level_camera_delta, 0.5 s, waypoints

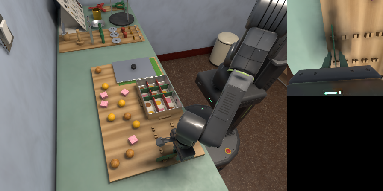R 159 710 287, 0 100 0, -28 0 96, 24. Base. Camera 749, 2 77 64, 100 -3 0

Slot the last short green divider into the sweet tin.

R500500500499500500476 B500500500
